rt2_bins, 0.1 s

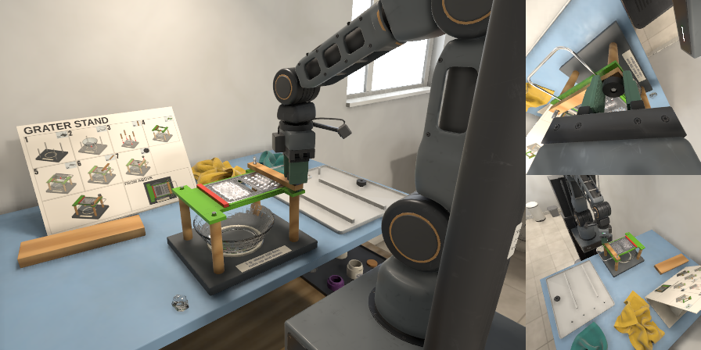R 356 17 1035, 0 0 -100, -90 43 0, 31. Base. Camera -163 477 1305, 76 -54 -36, -59 -81 -2

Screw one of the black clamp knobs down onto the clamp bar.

0 128 128 128 128 128 83 255 128 128 128
